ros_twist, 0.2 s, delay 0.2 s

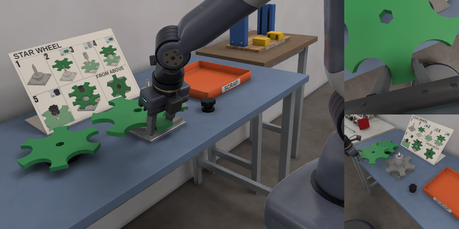R 421 243 142, 37 0 -93, 4 -100 1, 44. Base. Camera -202 621 519, 75 -50 -43, -59 -80 -9

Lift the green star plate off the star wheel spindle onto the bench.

twist: {linear: {x: -0.030, y: 0.026, z: -0.210}, angular: {x: 0.01, y: 0.01, z: -0.03}}
gripper: {position: 0.034}
cmd_vel: {linear: {x: 0.000, y: 0.000}, angular: {z: 0.00}}
